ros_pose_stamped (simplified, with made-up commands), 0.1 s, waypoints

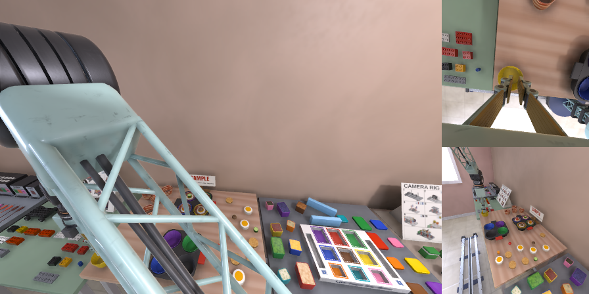R 386 765 929, 0 -2 -100, 0 -100 2, 16. Base. Camera 71 221 1597, 89 11 -44, 12 -99 0
pose: {position: {x: 0.3857, y: 0.7649, z: 0.9288}, orientation: {x: 1.000, y: 0.000, z: 0.000, w: 0.010}}
gripper: {position: 0.0156}
base: {forward: 0.0000, left: 0.0000, turn_left: 0.000}

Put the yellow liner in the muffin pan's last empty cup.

pose: {position: {x: 0.3859, y: 0.7776, z: 0.9274}, orientation: {x: 1.000, y: 0.000, z: 0.002, w: -0.001}}
